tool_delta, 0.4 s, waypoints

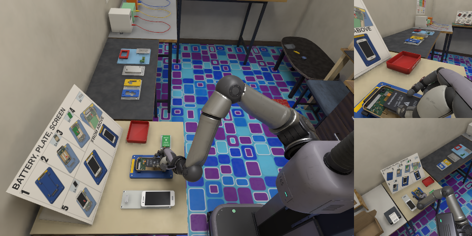R -57 751 410, -72 69 0, 0 -1 100, 12, tips 12 22 105, 12 55 106, 6 38 53, -8 36 46. Base. Camera 802, 3 76 65, 100 -4 0

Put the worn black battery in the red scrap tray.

R531559514536494460488t501509498i501491498m500500500r500500500 B500500500
